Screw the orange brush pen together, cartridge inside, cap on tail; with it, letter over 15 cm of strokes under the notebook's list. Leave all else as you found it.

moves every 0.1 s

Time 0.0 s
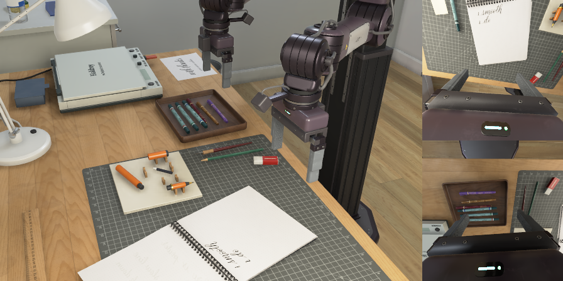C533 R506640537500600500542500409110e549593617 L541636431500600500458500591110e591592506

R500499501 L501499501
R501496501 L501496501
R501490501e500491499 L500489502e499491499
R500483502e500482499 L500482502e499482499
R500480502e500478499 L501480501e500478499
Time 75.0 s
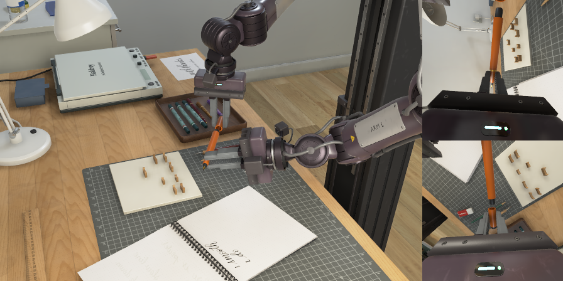C533 R507647486500600500402500519015e563573553 L500647450404523519522597496010e584577389

R499500499
R498501497
R499501496
R500500495
R499499495
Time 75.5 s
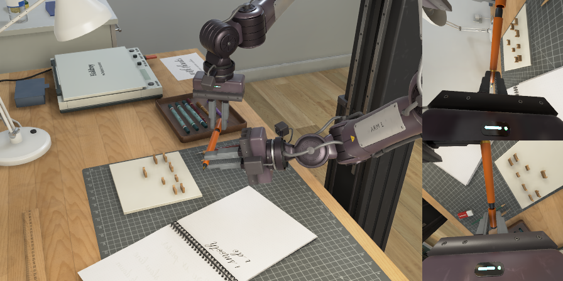C533 R507647484500600500402500520015e561574552 L500647450404523519522597496010e584577389

R499499495
R500499496
R501500497
hold
hold
hold
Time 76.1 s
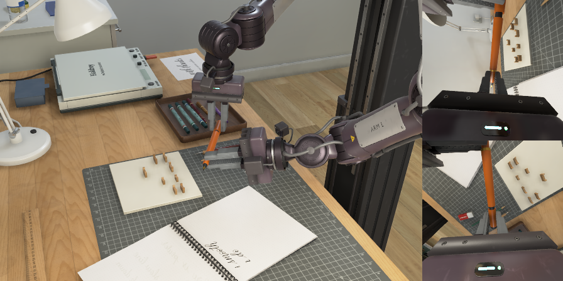C533 R506647482500600500402500519015e559575551 L500647450404523519522597496010e584577389

R500499497
R499499494499500501500
R499499494 L502500504500501500500
R499498495499499501500 L503500507501502500500
R499496494498499501500 L504499512502503500500
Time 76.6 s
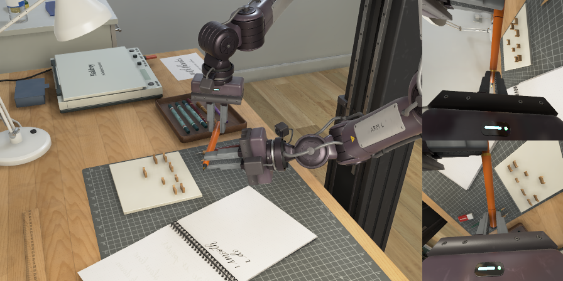C533 R506647481499600501402499519015e557576551 L499647450404522519522597496010e584577389

R498495492497499501500 L505499516502503499500
R497495490496499502500 L506499519503504499500
R497494488 L507499522503506499500
R496493485495499503500 L509499526504507499500
R496493483494498503500 L509499528504507499500
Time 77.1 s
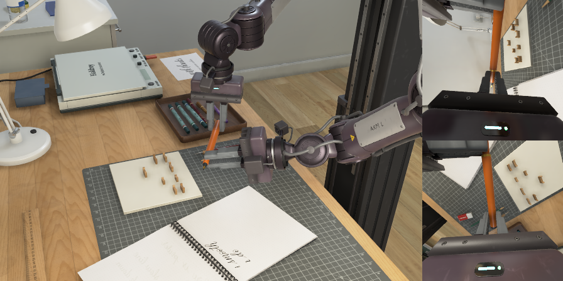C533 R505646481499600502402499518015e556576552 L500647450404522518522597497010e584578390

R496493483493499503500 L509499529
R496493482
hold
R497494481 L509499527
R498496484494500502500 L508500522503507499500
R499497487495500501500 L506500516502506499500
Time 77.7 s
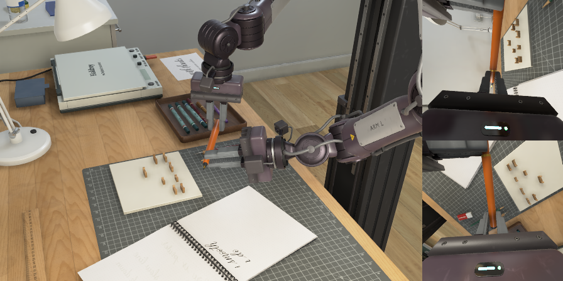C533 R505646481499600502402499518015e556576552 L500647450404522518522598497010e585578390

R500499491496500501500 L504499509500505499500
R501500495497501500500 L502499503499503500500e496499495
R502501498 L501500500499501500500
R502501501500501500500 L500500498499500500500
hold
